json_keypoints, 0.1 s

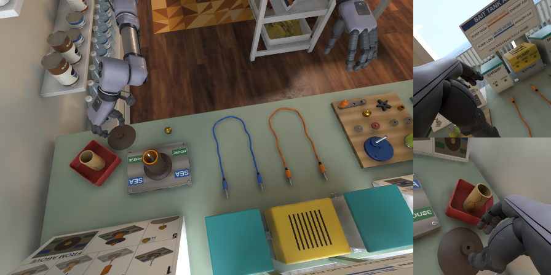R 368 -456 78, 0 0 -100, 49 -87 0, 44, tips 15 17 124, 23 77 125, 5 76 125, -11 40 66, -27 38 60. L 395 265 267, 38 -9 -92, -92 -2 -38, 96, tips 15 12 123, 26 -105 124, 5 -106 125, -16 -106 122, -40 -102 103. Base. Camera 779 -176 740, -42 5 -91, 19 98 -4
{"right": {"points": [367.8, -457.0, 198.3, 352.5, -428.5, 78.4, 383.8, -484.5, 78.2], "thumb": [15.0, 17.4, 124.2], "index": [23.2, 76.6, 125.1], "middle": [5.0, 76.5, 125.3], "ring": [-11.3, 40.0, 66.4], "little": [-27.0, 37.5, 59.8]}, "left": {"points": [348.9, 276.0, 377.4, 341.3, 263.7, 244.9, 448.4, 265.7, 289.3], "thumb": [15.0, 12.0, 123.1], "index": [25.9, -105.4, 124.4], "middle": [5.0, -106.2, 125.3], "ring": [-16.1, -106.3, 121.7], "little": [-39.7, -102.0, 103.2]}, "base": [0.0, 0.0, 0.000]}

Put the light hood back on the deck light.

{"right": {"points": [367.5, -456.5, 196.3, 352.2, -428.1, 76.4, 383.5, -484.0, 76.3], "thumb": [15.1, 17.9, 124.3], "index": [23.1, 76.8, 125.1], "middle": [5.0, 76.7, 125.3], "ring": [-11.3, 39.9, 66.6], "little": [-27.0, 37.5, 59.9]}, "left": {"points": [348.6, 276.3, 377.1, 341.0, 264.1, 244.6, 448.1, 266.0, 289.1]}}
